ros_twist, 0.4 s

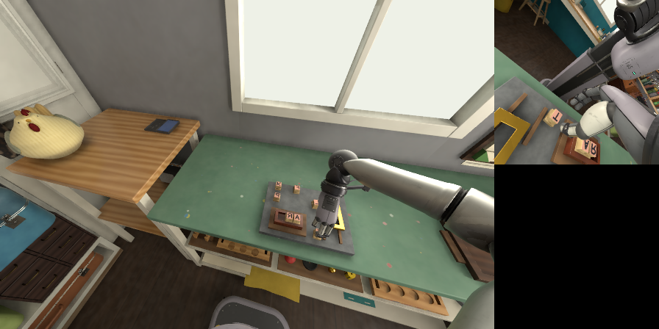R 390 -147 88, 0 0 -100, -98 19 0, 36, tips 12 15 105, 20 64 106, 6 64 106, -8 34 55. Base. Camera 129 19 574, 67 17 -72, 25 -97 0

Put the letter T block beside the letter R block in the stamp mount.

twist: {linear: {x: -0.003, y: -0.005, z: -0.017}, angular: {x: 0.01, y: 0.01, z: 0.02}}
gripper: {position: 0.036}
thumb: {thumb_x: 0.000, thumb_y: 0.000, thumb_z: 0.000}
index: {index_x: 0.000, index_y: 0.000, index_z: 0.000}
middle: {middle_x: 0.000, middle_y: 0.000, middle_z: 0.000}
ring: {ring_x: 0.000, ring_y: 0.000, ring_z: 0.000}
cmd_vel: {linear: {x: 0.000, y: 0.000}, angular: {z: 0.000}}
